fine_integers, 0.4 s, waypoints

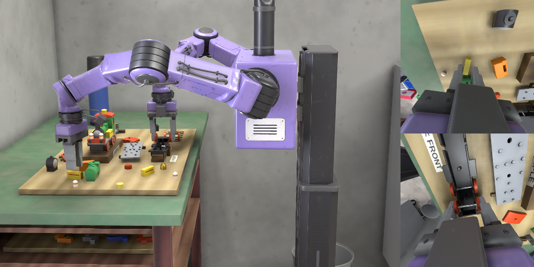R 384 -141 62, 0 0 -100, 100 4 0, 55. L 585 183 63, 0 0 -100, -23 -97 0, 23. Base. Camera 53 1684 526, 11 -96 -24, -99 -11 -2
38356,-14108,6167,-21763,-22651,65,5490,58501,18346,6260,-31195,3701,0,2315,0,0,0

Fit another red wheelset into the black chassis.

38365,-14120,4586,-21768,-22659,36,4500,58470,18337,6282,-31193,3702,-1,2315,21,0,0
